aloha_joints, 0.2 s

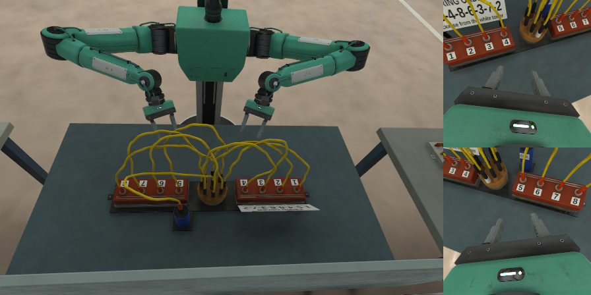R joints 115 57 -109 130 72 -59 54, 543 -180 200, 54 26 -80, 45 -90 1, 60. L joints 116 53 -108 131 72 -59 59, 537 153 208, 54 -27 -80, -44 -90 1, 60. Torso joints 574. Base. Camera 1135 -39 945, -58 8 -81, 4 100 7
[2.020, 0.924, -1.886, 2.279, 1.259, -1.036, 1.026, 0.55, 2.010, 0.994, -1.905, 2.275, 1.254, -1.021, 0.943, 0.55, 0.574, 0.000, 0.000, 0.000]

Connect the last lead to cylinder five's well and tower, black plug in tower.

[2.055, 0.979, -1.895, 2.291, 1.355, -1.039, 0.917, 0.55, 2.049, 1.021, -1.888, 2.286, 1.363, -1.048, 0.852, 0.55, 0.575, 0.000, 0.000, 0.000]
